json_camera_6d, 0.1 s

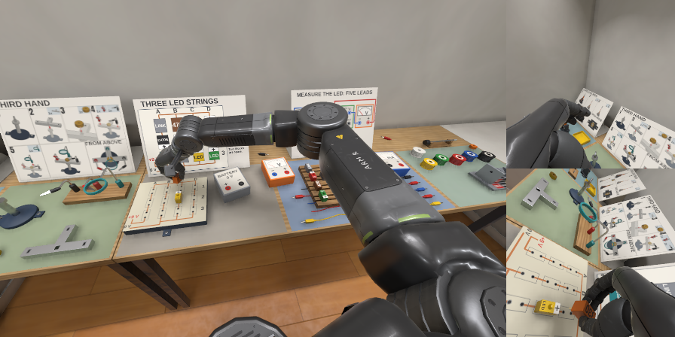R -257 24 621, 1 59 81, -98 -16 13, 12, tips 15 33 125, 23 61 125, 6 60 126, -10 42 56, -22 41 51. L -512 -12 166, -14 -11 98, 92 35 17, 96, tips 15 12 123, 21 -106 124, 4 -106 125, -13 -107 122, -28 -104 102. Base. Head -25 40. Camera 559, 3 -73 -69
{"right": {"position": [-0.257, 0.024, 0.621], "rotation": [-0.210, 0.791, -0.574, -0.978, -0.164, 0.132], "gripper": 0.012, "thumb": [0.015, 0.033, 0.125], "index": [0.023, 0.061, 0.125], "middle": [0.006, 0.060, 0.126], "ring": [-0.010, 0.042, 0.056], "little": [-0.022, 0.041, 0.051]}, "left": {"position": [-0.512, -0.012, 0.166], "rotation": [0.362, -0.931, -0.050, 0.921, 0.349, 0.174], "gripper": 0.096, "thumb": [0.015, 0.012, 0.123], "index": [0.021, -0.106, 0.124], "middle": [0.004, -0.106, 0.125], "ring": [-0.013, -0.107, 0.122], "little": [-0.028, -0.104, 0.102]}, "base": [0.000, 0.000, 0.000], "head": [-0.444, 0.699]}

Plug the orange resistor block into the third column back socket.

{"right": {"position": [-0.264, 0.024, 0.632], "rotation": [-0.050, 0.875, -0.482, -0.999, -0.049, 0.014], "gripper": 0.001, "thumb": [0.017, 0.056, 0.116], "index": [0.022, 0.050, 0.122], "middle": [0.006, 0.048, 0.120], "ring": [-0.011, 0.042, 0.056], "little": [-0.021, 0.040, 0.052]}, "left": {"position": [-0.512, -0.013, 0.165], "rotation": [0.363, -0.931, -0.051, 0.921, 0.349, 0.174], "gripper": 0.096, "thumb": [0.015, 0.012, 0.123], "index": [0.021, -0.106, 0.124], "middle": [0.004, -0.106, 0.125], "ring": [-0.013, -0.107, 0.122], "little": [-0.028, -0.104, 0.102]}, "base": [0.000, 0.000, 0.000], "head": [-0.442, 0.697]}
